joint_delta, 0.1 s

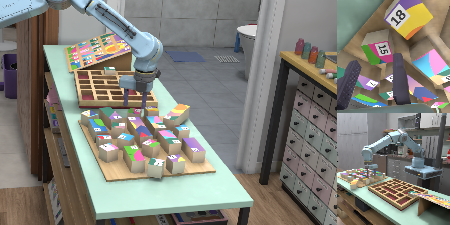R joints -20 61 -34 69 16 70 66, 703 38 72, 0 0 -100, 97 -22 0, 48. Torso joints 484. Base. Camera 678 -1659 763, 6 92 -39, 99 -3 10

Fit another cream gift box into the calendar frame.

R499505501506509482502500 B500500500
